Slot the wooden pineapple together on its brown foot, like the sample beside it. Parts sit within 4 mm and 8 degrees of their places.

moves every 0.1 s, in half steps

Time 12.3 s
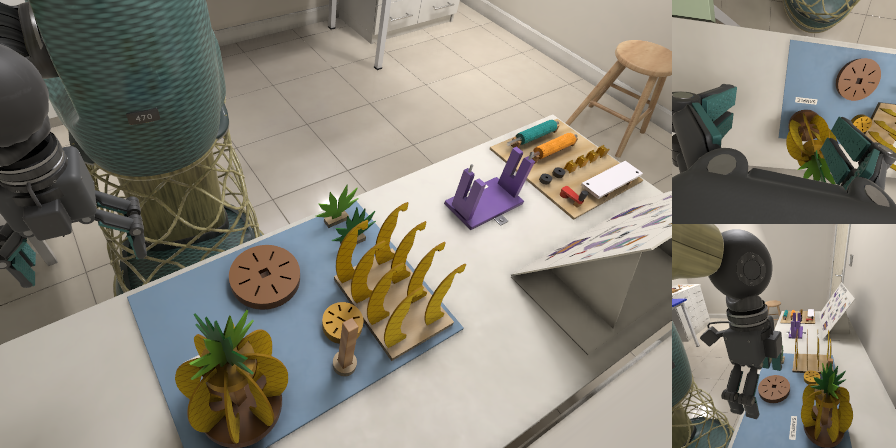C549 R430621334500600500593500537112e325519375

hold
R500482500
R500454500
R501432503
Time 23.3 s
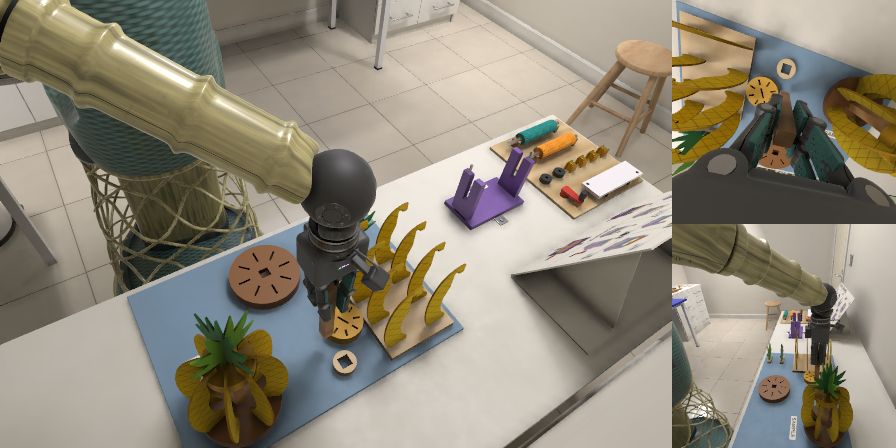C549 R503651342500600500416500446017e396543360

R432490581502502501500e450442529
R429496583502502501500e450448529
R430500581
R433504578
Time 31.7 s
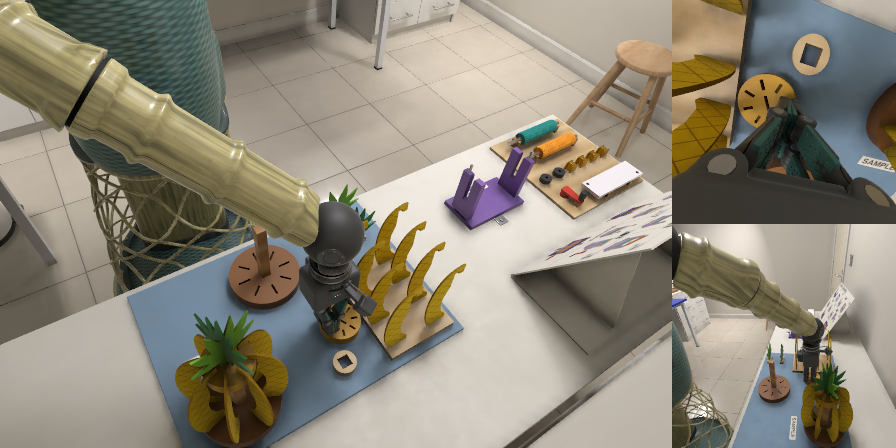C549 R506681348501600500415500448000e407554357

R467502495
R463502495
R463502495
R466502494
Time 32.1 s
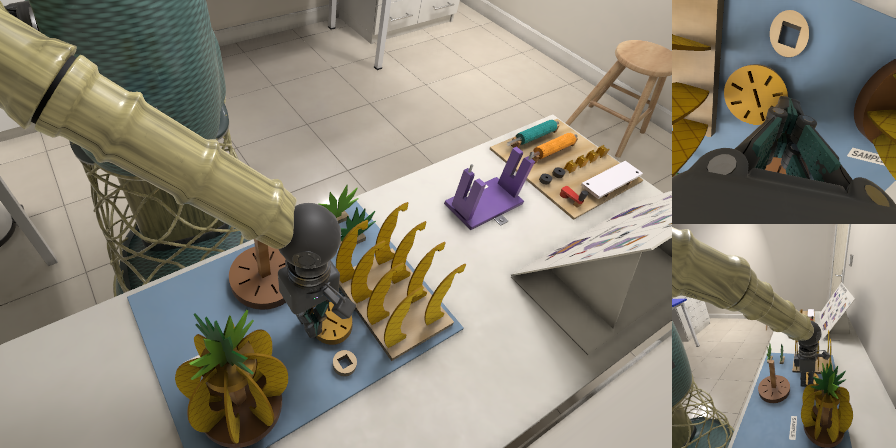C549 R497681347501600500415501448000e401552356

R471502496
R478502499
R487500499
R494492499
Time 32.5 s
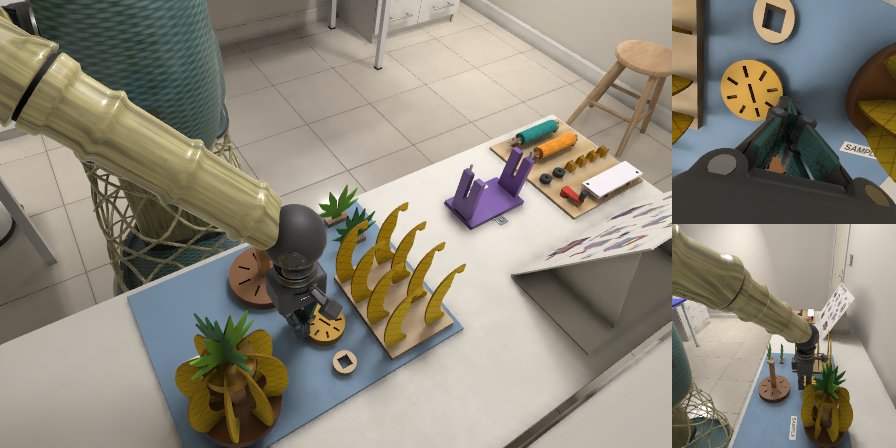C549 R493681346501600500415501448000e398550355

R500482500499500502540
R512470503500498500540
R522466505500496500540
R524476504500498500540
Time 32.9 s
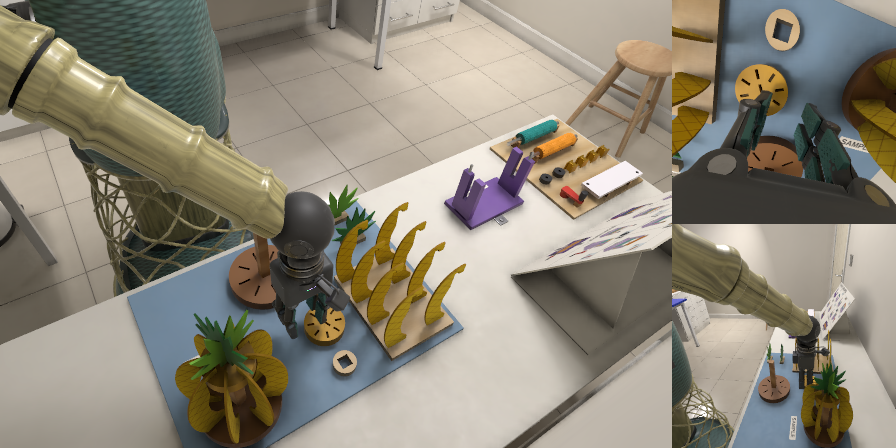C549 R496675347500600500416500446045e397549356

R524490506500498500540
R515498505500498500536e515500506
R508498501500498500500
hold
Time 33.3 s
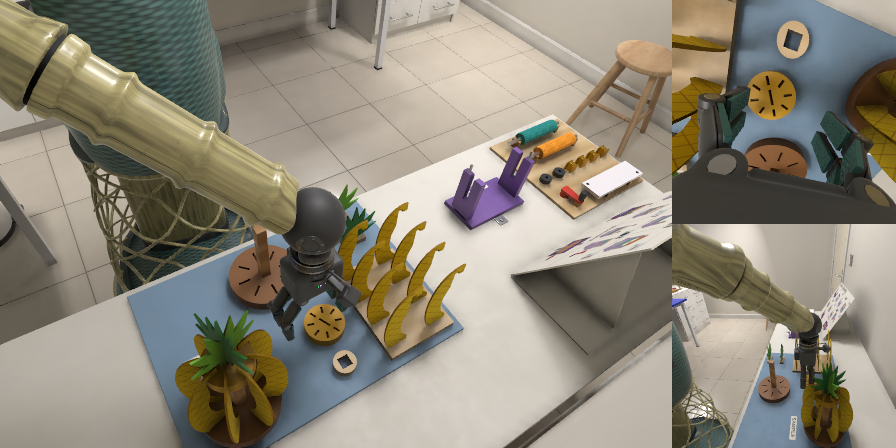C549 R499674347500600500416500445089e399549357

R502500501
hold
hold
R500498500500520500490
R499496497502544501500
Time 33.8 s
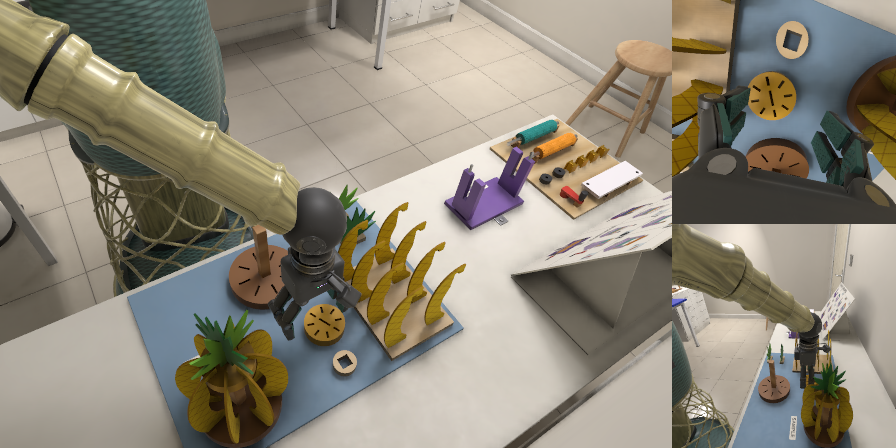C549 R499674347500600500415500447089e400548358

R503494499502560501500
R504496502502570501500e515486522
R509496504502578501500e508498508
R514496504500582500500e506504501
